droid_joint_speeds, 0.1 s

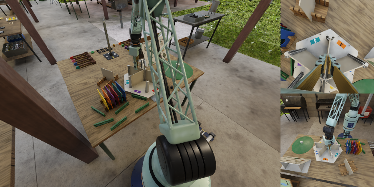R joints 26 51 84 0 44 -55, 842 -392 177, 1 -1 -100, 50 -87 1, 4. Torso joints 160. Base. Camera 43 162 848, 53 -40 -74, -61 -80 0

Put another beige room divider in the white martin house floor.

[0.00, 0.00, 0.00, 0.00, 0.00, 0.00, 0.91, 0.000, 0.000, 0.000, 0.00]
